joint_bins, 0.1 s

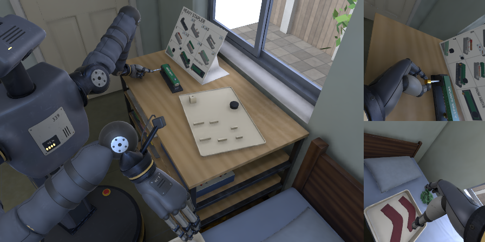R joints 98 18 -68 84 61 -98 59, 610 -38 309, 0 0 -100, 100 0 0, 96, tips 15 -12 123, 21 106 124, 4 106 125, -13 107 122, -28 104 102. L joints 25 113 -144 111 141 69 123, -71 706 42, 69 63 -36, 72 -55 42, 4, tips 17 -32 124, 16 -57 126, 7 -45 62, -10 -43 56, -22 -42 51. Torso joints 602. Base. Camera 806 -273 880, -41 60 -69, 84 54 -3

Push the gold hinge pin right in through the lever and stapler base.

128 127 128 126 128 128 127 255 128 128 128 128 128 128 128 128 128 128 128 128 128 128 128 124 127 131 128 129 129 131 0 128 128 128 128 128 128 128 128 128 128 128 128 128 128 128 127 128 128 128
